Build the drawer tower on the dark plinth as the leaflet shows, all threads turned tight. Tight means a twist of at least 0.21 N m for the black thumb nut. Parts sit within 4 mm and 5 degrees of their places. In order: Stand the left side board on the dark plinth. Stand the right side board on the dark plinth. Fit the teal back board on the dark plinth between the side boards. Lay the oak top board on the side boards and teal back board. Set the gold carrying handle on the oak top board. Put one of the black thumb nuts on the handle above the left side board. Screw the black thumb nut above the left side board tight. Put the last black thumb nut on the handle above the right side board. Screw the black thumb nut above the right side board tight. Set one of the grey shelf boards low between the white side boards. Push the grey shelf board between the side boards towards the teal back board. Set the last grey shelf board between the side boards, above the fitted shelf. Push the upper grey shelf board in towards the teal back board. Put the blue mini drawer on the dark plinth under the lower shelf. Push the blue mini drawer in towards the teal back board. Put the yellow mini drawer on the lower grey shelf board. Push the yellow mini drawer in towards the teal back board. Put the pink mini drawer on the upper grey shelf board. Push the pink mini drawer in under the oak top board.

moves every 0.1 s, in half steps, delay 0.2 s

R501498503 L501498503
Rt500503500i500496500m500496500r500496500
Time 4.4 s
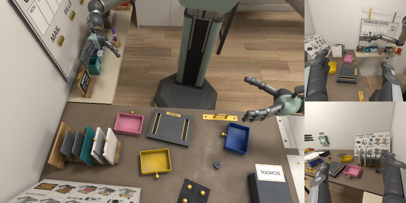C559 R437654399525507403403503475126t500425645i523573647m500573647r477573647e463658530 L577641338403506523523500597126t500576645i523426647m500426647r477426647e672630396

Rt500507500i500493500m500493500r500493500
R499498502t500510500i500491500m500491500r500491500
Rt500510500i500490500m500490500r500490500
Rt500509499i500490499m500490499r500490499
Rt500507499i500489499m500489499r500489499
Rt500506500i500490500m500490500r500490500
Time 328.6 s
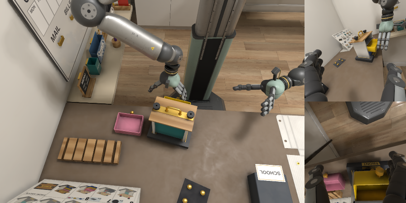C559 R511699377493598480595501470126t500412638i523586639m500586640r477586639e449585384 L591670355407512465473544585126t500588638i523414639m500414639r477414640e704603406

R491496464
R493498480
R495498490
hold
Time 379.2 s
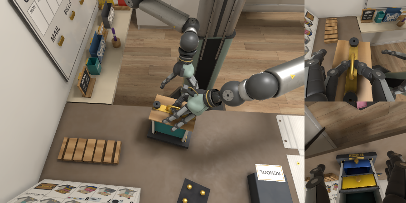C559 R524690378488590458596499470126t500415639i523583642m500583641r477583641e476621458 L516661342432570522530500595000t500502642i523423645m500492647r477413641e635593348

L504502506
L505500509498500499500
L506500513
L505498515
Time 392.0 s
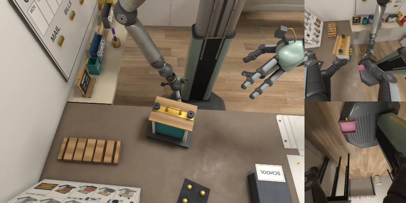C559 R538751413549587492516500599126t500404631i523595633m500594633r477595633e467623432 L570617352432570522530500595039t500530645i523401632m500472647r477397629e690571359

R500524500e498526499 L501524503e500526500
R499532502e498534499 L499532502e500532500
R501540503e500540500 L499540502e500540500
R500546500e504544500 L501546503e500546500
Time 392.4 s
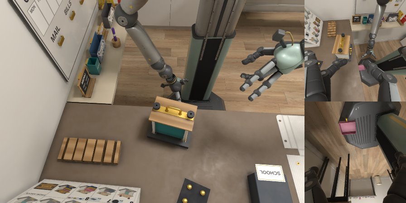C559 R538756413549587492516500599126t500404631i523595633m500594633r477595633e467628432 L570621352432570522530500595039t500530645i523401632m500472647r477397629e690576359

R500548500e507546498 L501548503e499546502
R499546502e505544498 L501546503e499544502
R501542503e503542499 L501542503e500542500
R502540501e501540498 L501538503e500540500
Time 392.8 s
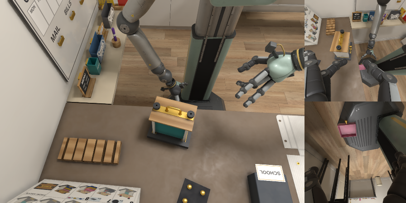C559 R538765413549587492516500599126t500404631i523595633m500594633r477595633e468635432 L570630352432570522530500595039t500530645i523401632m500472647r477397629e690584360

R502538501e498540499 L499536502e500538500
R502538501e498540499 L499536502e500540500
R499540502e500540500 L501540503e500542500
R499540502e500540500 L501540503e500540500
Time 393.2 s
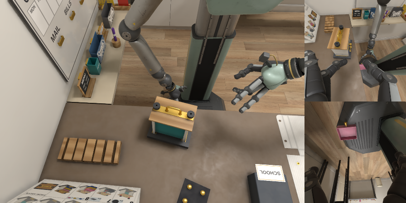C559 R538775413549587492516500599126t500404631i523595633m500594633r477595633e469647431 L570641352432570522530500595039t500530645i523401632m500472647r477397629e690595360

R501538503e498540499 L501536503e500538500
R501538503e500540500 L501538503e500540500
R500538500e500540500 L501540503e500542500
R500538500e498540499 L499538502e500540500
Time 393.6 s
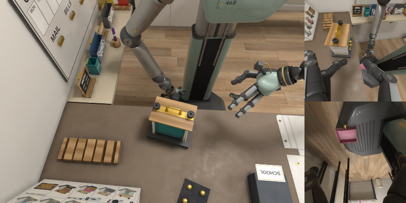C559 R538783413549587492516500599126t500404631i523595633m500594633r477595633e469654431 L570648352432570522530500595039t500530645i523401632m500472647r477397629e690602360

R500540500e498542499 L499538502e500542500
R500542500e500542500 L499540502e500542500
R499542502e503542499 L501542503e500542500
R501540503e501540498 L501540503e500540500
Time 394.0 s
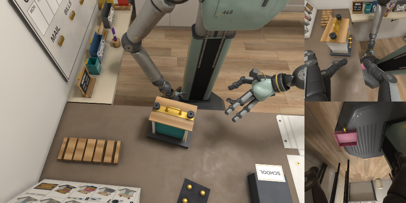C559 R538793413549587492516500599126t500404631i523595633m500594633r477595633e469665431 L570659352432570522530500595039t500530645i523401632m500472647r477397629e690613360

R502538501e500540500 L501538503e500540500
R500538500e500540500 L501538503e500540500
R499538502e498540499 L501538503e500540500
R500540500e498540499 L500538500e500540500
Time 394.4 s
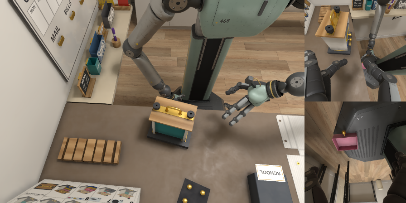C559 R538802413549587492516500599126t500404631i523595633m500594633r477595633e469674431 L570668352432570522530500595039t500530645i523401632m500472647r477397629e690622360

R500540500e498542499 L500538500e500540500
R502542501e500542500 L499542502e500544500
R501540503e500542500 L501542503e500544500
R499538502e498540499 L501538503e500540500
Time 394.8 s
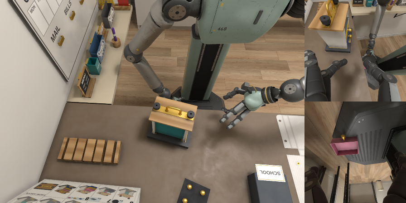C559 R538811413549587492516500599126t500404631i523595633m500594633r477595633e469683431 L570677352432570522530500595039t500530645i523401632m500472647r477397629e690631359

R500534500e496536500 L501532503e500536500
R500526500e491532501 L499526502e501532498
R499516502e493522502 L499516502e501522498
R499508502e498510499 L501508503
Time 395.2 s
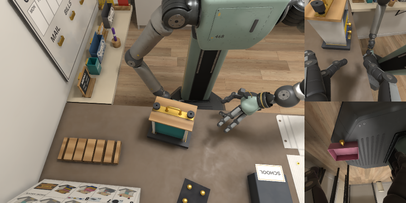C559 R538819413549587492516500599126t500404631i523595633m500594633r477595633e467691432 L570685352432570522530500595039t500530645i523401632m500472647r477397629e690639359

hold
R500502500
hold
hold
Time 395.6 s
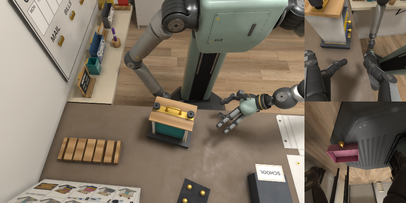C559 R538821413549587492516500599126t500404631i523595633m500594633r477595633e467692432 L570686352432570522530500595039t500530645i523401632m500472647r477397629e690640359

R501502498t500501501i500500501m500499501r500501499
R508510484500500504500t500505504i500496503m500496503r500497501
R516522470502500512500t500506505i500492506m500495504r500494504
R523530458502500516500t500506505i500490507r500491506
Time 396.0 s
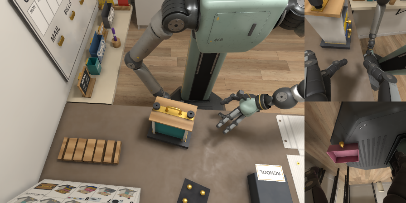C559 R539822412548587492516500599126t500405632i523595634m500593634r477595633e468693431 L570687352432570522530500595039t500530645i523401632m500472647r477397629e690640359

R527536453502500518500t500506505i500492505m500496502r500496503
R528544455502500516500t500506504m500494504r500496502
R529550464501500513500t500504502m500498501
R525550475501500509500t500503502m500497503r500496503
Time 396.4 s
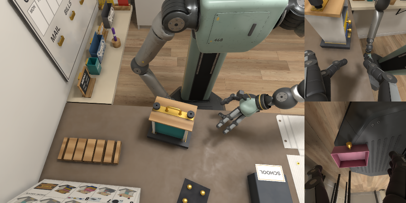C559 R544830403538592494516500599126t500411637i523585640m500587638r477588638e479700425 L570687352432570522530500595039t500530645i523401632m500472647r477397629e690640359

R520548488
R515538495
R510526497499500502500
R504514500m500499500
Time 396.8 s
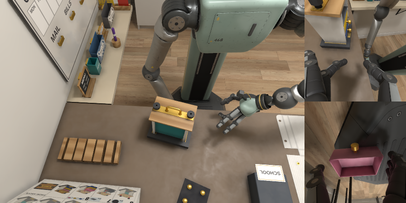C559 R549840399535594494516500599126t500414639i523584641m500585641r477584641e493705420 L570687352432570522530500595039t500530645i523401632m500472647r477397629e690640359

hold
hold
hold
R499500502500498500500t500506504i500496503m500495503r500495503
R499498502t500509505i500493505m500492505r500492505
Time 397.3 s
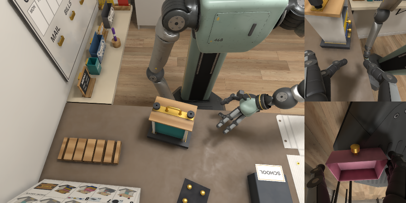C559 R549842399534594494516500599126t500414639i523584641m500584641r477584641e496706419 L570687352432570522530500595039t500530645i523401632m500472647r477397629e690640359

R499498502t500512505i500490505m500489505r500489505
Rt500512503i500488504m500488503r500488503
Ri500499500m500489502r500488502
Rt500503501r500494501
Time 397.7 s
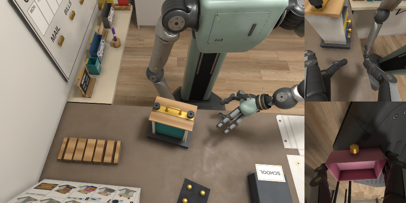C559 R549842399534594495516500599126t500426644i523576645m500573646r477573646e496706419 L570687352432570522530500595039t500530645i523401632m500472647r477397629e690640359

Rt500493498i500495502m500498501r500498501
Rt500505503i500487504m500494502r500494502
Rt500518506i500482505m500489503r500488503
Rt500525507m500488503r500488503
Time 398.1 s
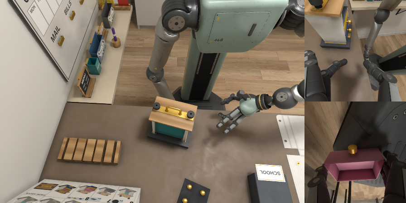C559 R549842399534594494516500599126t500424644i523573646m500569647r477569647e496706419 L570687352432570522530500595039t500530645i523401632m500472647r477397629e690640359

Rt500530507i500485502m500483502r500483502
Ri500485502
Rm500483502
Rt500527506r500483502
R500498500
R499482502503500499500
R500464504
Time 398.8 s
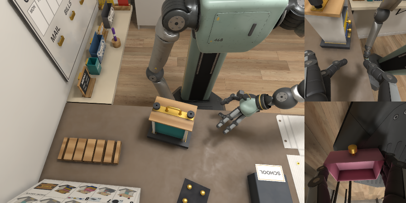C559 R549842399534594494516501599122t500427645i523567646m500567646r477567646e496706420 L570687352432570522530500595039t500530645i523401632m500472647r477397629e690640359

R499448513
R503438525
R502436537500502500500 L499498502
R505440547
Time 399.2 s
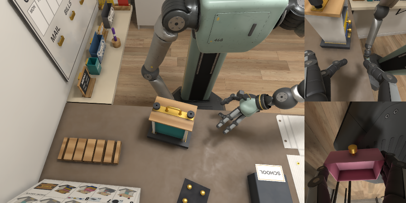C559 R549833401534594495516500599122t500427645i523568646m500567646r477567646e484702423 L570687352432570522530500595039t500530645i523401632m500472647r477397629e690640359

R504450545
R503462536
R501478520
hold
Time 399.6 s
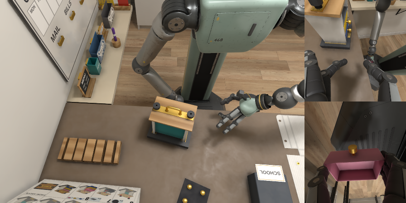C559 R550821410533594495516500599122t500427645i523568646m500567646r477567646e475697429 L570687352432570522530500595039t500530645i523401632m500472647r477397629e690640359

hold
hold
hold
hold
hold
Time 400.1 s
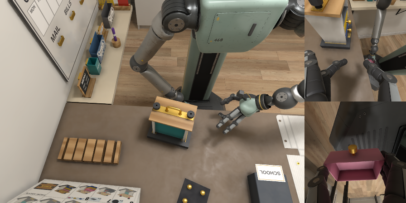C559 R550820411534594495516500599122t500427645i523568646m500567646r477567646e474697430 L570687352432570522530500595039t500530645i523401632m500472647r477397629e690640359

R501498503 L499498502
R501492503t500526507m500482503r500481503e501492503 L499492502e500494500
R499482502e501482503 L499482502e500484500
R500474500e500474500 L501472503e500474500
R500466500e501466498 L501466503e500468500
R500458500e498460499 L502458501e500460500
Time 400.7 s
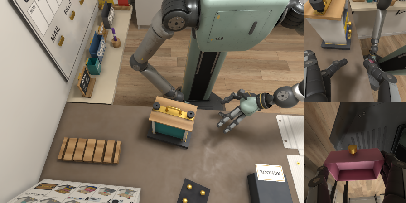C559 R550816412534594495516500599123t500426645i523567646m500567646r477567646e474694430 L570683352432570522530500595039t500530645i523401632m500472647r477397629e690637359

R500452500e496456500 L499452502e500456500
R499448502e493456502 L499448502e501454498
R499454502e496458500 L499454502e500458500
R500460500e501460498 L501460503e500462500
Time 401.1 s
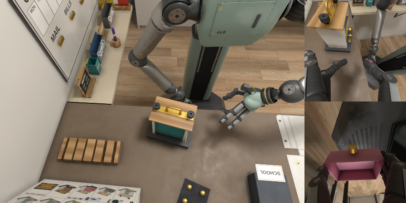C559 R550806411534594495516500599123t500426645i523567646m500567646r477567646e473684430 L570673352432570522530500595039t500530645i523401632m500472647r477397629e690628359

R500460500e501460498 L501460503e500460500
R502458501e500458500 L501458503e500458500
R501458503e500460500 L499458502e500460500
R499458502e500460500 L499460502e500462500
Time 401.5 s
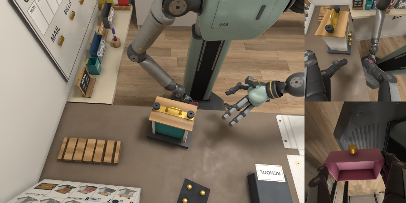C559 R550797411534594495516500599123t500426645i523567646m500567646r477567646e473675430 L570664352432570522530500595039t500530645i523401632m500472647r477397629e690619359

R500458500e498460499 L499458502e500460500
R500458500e499460497 L501458503e500460500
R500460500e501460498 L501460503e500460500
R499462502t500526507i500487503e503460499 L501462503e500462500
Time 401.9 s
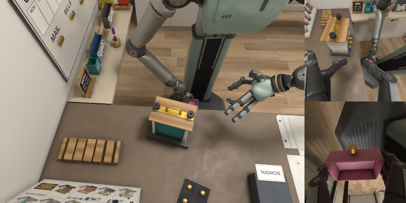C559 R550789411534594495516500599123t500426645i523567646m500567646r477567646e473669430 L570656352432570522530500595039t500530645i523401632m500472647r477397629e690612359

R499458502e500460500 L499458502e500460500
R500460500e500460500 L499458502e500460500
R500458500e500460500 L499458502e500458500
R501460503e500460500 L501460503e500460500
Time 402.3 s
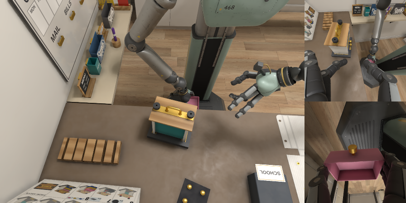C559 R550779411534594495516500599123t500426645i523567646m500567646r477567646e473657430 L570646352432570522530500595039t500530645i523401632m500472647r477397629e690601359

R501458503e500460500 L501458503e500460500
R499460502e501460498 L499462502e500462500
R500458500e501458498 L499458502e500460500
R500458500e501458498 L499456502e500458500
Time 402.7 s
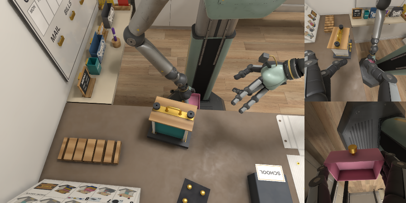C559 R550771411534594495516500599123t500426645i523567646m500567646r477567646e473651430 L570638352432570522530500595039t500530645i523401632m500472647r477397629e690594359

R500458500e500458500 L501458503e500458500
R499458502e500458500 L501458503e500460500
R501458503e500460500 L501458503e500460500
R501458503e500460500 L499458502e500460500
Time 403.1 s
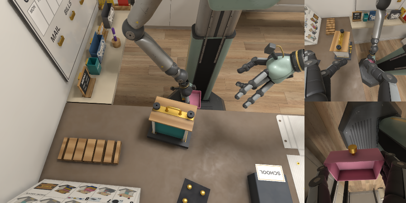C559 R550761411534594495516500599123t500426645i523567646m500567646r477567646e473639430 L570628352432570522530500595039t500530645i523401632m500472647r477397629e690583359

R500458500e500460500 L499458502e500460500
R500462500e503462499 L499462502e500462500
R501470503e508464497 L501470503e499464502
R501480503e508474497 L501480503e499476502
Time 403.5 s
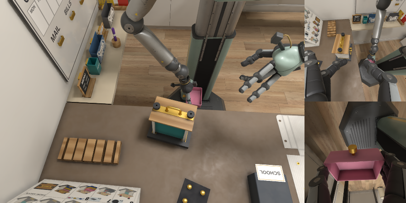C559 R550754411534594495516500599123t500426645i523567646m500567646r477567646e473633430 L570620352432570522530500595039t500530645i523401632m500472647r477397629e690576359

R500488500e503486499 L501488503e500488500
hold
hold
R495474502502510501500 L496506499492506503500t500501500m500499500
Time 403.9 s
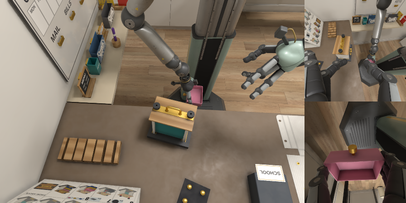C559 R550750411534594495516500599123t500426645i523567646m500567646r477567646e474627430 L570617352432570522530500595039t500530645i523401632m500472647r477397629e690571359

R491450501502520501500 L493516495486512507500t500505500m500495500
R487434501502528501500 L491526494481516510500t500508500m500492500
R487426501502532501500 L490530494477518510500t500509500m500491500
R486420499501536503500 L490534492474520511500
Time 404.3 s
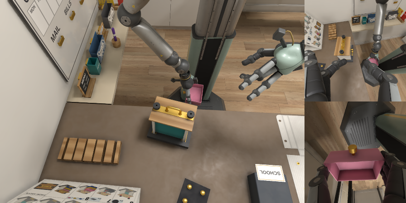C559 R548741411532594492529498596123t500426645i523567646m500567646r477567646e468623433 L569620351430568521537510592046t500533645i523401632m500468647r477397629e690573360

R486418497503536503500 L490536492476520512500
R486414499504536501500 L489536489475520514500
R486416499502536501500t500526506i500488502r500480503 L489536489473520513500
R486418499501536503500 L491536490473520513500
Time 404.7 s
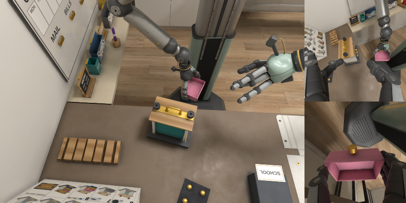C559 R545723410528595486554497584123t500426645i523567646m500567646r477567646e459615439 L566629348427565520549530582058t500539645i523401632m500463647r477397629e689578361

R484418496501538503500 L490536492474520511500
R485424494503538503500 L490536492474520511500
R485430490503536503500 L488536491473522513500
R485436483501536503500 L488538491473522513500e488514497
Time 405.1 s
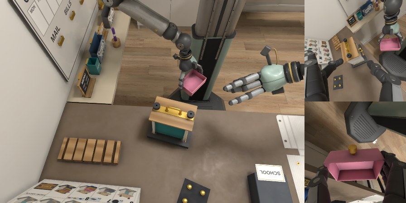C559 R541706409521596481575496566122t500427645i523567646m500567646r477567646e454608444 L564637346424562519557550565059t500539645i523401632m500462647r477397629e687582361

R484442481501536503500 L487538490473520513500e485512494
R484450476503536503500 L481540493476520512500
R483454472503536503500 L477546493476520512500
R483460466501536503500 L472550495473520513500
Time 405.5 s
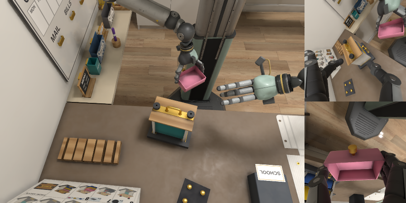C559 R538693405514597478590497543122t500427645i523567646m500567646r477567646e452605446 L560646344421558520560566544059t500539645i523401632m500462647r477397629e684586360

R483468461501536503500 L467552498473520513500
R485474457503536503500 L464554499474520511500
R484476453503538503500e523532479 L464556499474520511500
R483478455501536503500e512530442 L464556499474520511500
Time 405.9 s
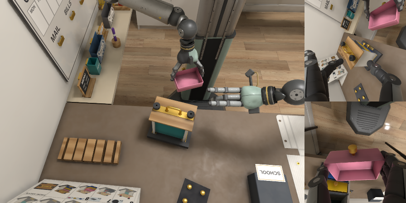C559 R534685396506597477599498516122t500427645i523567646m500567646r477567646e455608446 L553657342419554521558579520059t500539645i523401632m500462647r477397629e676592359

R483478457501534503500e494514416 L465552497476520512500
R479478455502534505500 L467548498479518511500
R481478456503536503500 L470542499479516509500
R484478459503532503500 L478534500482512508500
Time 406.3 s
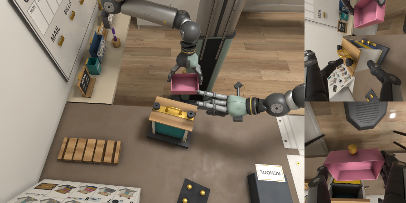C559 R530681386498598478599500489122t500427645i523567646m500567646r477567646e455612431 L545669341418551525552585497059t500539645i523401632m500462647r477397629e665597356

R488480470501528503500 L486524503487508506500
R492484476501522503500 L494512504494504504500
R495488481502516501500 L499502502497502501500
R498494488500508500500
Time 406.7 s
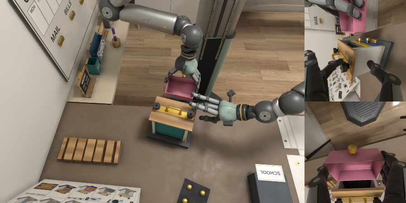C559 R526677379492598481595501469122t500427645i523567646m500567646r477567646e456613426 L541675341417550526548587485059t500539645i523401632m500462647r477397629e660599356

L501498503500500500500
R501498503
hold
hold
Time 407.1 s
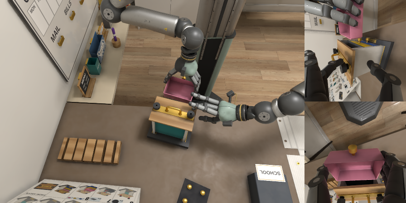C559 R526676376491598482593502464122t500427645i523567646m500567646r477567646e457614425 L541675341417550526547587485059t500539645i523401632m500462647r477397629e659600356

L502498501
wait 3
R500498496501502503500t500524506m500481502r500479503 L499508508
R501500487 L497516512500498500500
R500500483502502501500 L498520510
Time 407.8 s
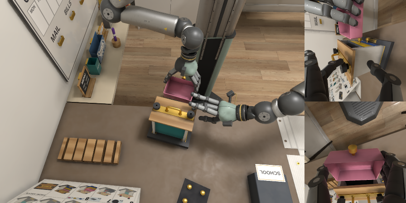C559 R525676376491598482593502464122t500426645i523567646m500567646r477567646e457614425 L541676341417550526547587485059t500539645i523401632m500462647r477397629e659600356

R501500486504502501500 L500518506
R500500494 L502512505
hold
hold
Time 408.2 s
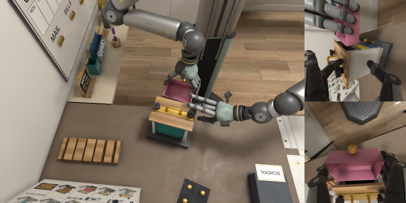C559 R525677373490598484593504463122t500426645i523567646m500566646r477566646e460617424 L540680343417550525548587486059t500539645i523401632m500462647r477397629e657602357

hold
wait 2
L501502503
L501506503
L501508503
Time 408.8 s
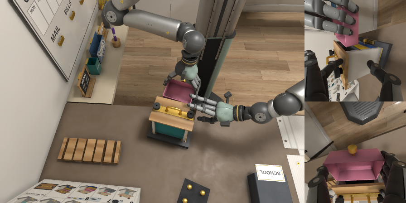C559 R525677373490598484593504463122t500426645i523567646m500566646r477566646e460617424 L540680343417550525548587486060t500539645i523401632m500461647r477397629e657603357

L501506503m500502500
L501506503m500504500
hold
L501504503m500506500
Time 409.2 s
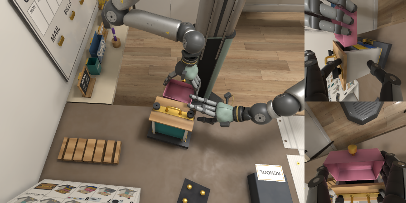C559 R525677373490598484593504463122t500426645i523567646m500566646r477566646e460617424 L540681343417549525547587486063t500539645i523401632m500458646r477397629e657603358

L499506502m500508500
hold
L501506503m500510501
Lm500511501
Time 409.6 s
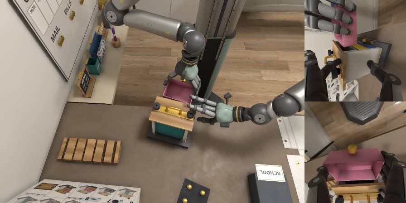C559 R525677373490598484593504463122t500426645i523567646m500566646r477566646e460617424 L540682343416549525547587486064t500539645i523401632m500457646r477397629e657603358

Lm500512500
Lm500514500
Lm500515500
R500498500 Lm500516499
R497498492498500499500 Lm500516499
R495500485496500499500 Lm500517499
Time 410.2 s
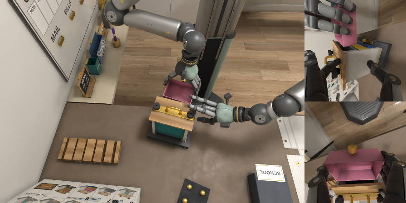C559 R525677373490598484593504463122t500426645i523567646m500566646r477566646e460617424 L540682343416549525546587486064t500539645i523401632m500457647r477397629e657603358

R497498486496498500500 Lm500517499
R502498490492496503500 Lm500518499
R498502493488494504500 L501508503m500519498
R494506498486492503500
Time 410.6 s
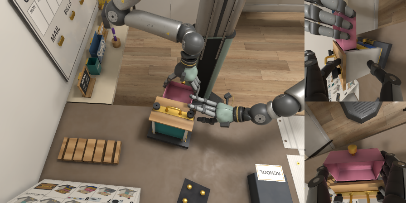C559 R525677370489597480593503464122t500426645i523567646m500566646r477566646e460617424 L540681343416548525546587486063t500539645i523401632m500458647r477397629e657603358

R494506498485492505500 Lm500520498
R494506498485494505500 L501506503m500520498
R493506491491496501500 Lm500520498
R493504484496498499500 Lm500521498
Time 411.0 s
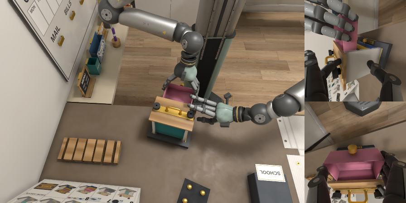C559 R523678368487594469595503469122t500426645i523567646m500566646r477566646e454610419 L540681343416548525546588486062t500539645i523401632m500459647r477397629e657603358

R495502481
R494500478 Lm500521497
R494500487 Lm500521497
L502508501
